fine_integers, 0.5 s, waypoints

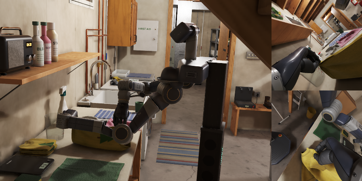R 347 125 136, 3 -19 -98, -20 96 -19, 0, tips 16 45 122, 20 61 125, 4 58 124, -13 55 122, -28 57 109. L 630 197 138, 33 -57 -75, -20 74 -65, 0, tips 16 -53 119, 23 -55 125, 5 -51 123, -12 -51 122, -27 -53 109. Base. Camera -256 1576 673, 34 -92 -20, -93 -36 4
34743,12543,13553,-3217,30964,-3009,4,1564,4451,12167,1966,6066,12509,417,5845,12448,-1260,5529,12175,-2755,5681,10925,63019,19692,13774,-4440,26931,-9630,0,1568,-5273,11897,2329,-5544,12485,468,-5140,12270,-1234,-5096,12177,-2713,-5265,10928,0,0,0

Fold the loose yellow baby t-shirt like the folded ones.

33845,16885,9210,-3189,30658,-4163,0,1961,7007,10766,1972,4199,11770,433,5104,12104,-1245,5477,12126,-2748,5677,10926,62088,24097,9409,-4601,27217,-9080,0,1948,-7098,10796,2021,-3991,11739,456,-4739,12071,-1234,-5157,12176,-2702,-5263,10928,-1,0,-1
